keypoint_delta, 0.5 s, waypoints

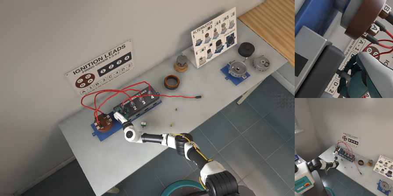R -163 1249 535, 18 14 97, -98 0 18, 4, tips 18 33 107, 18 57 107, 7 45 62, -10 43 56, -22 42 51. Base. Camera 1374, -1 90 43, 100 1 0

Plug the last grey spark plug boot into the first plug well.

R502496502494542491502542490t503520488i504481488r500500499l501499501 B500501500
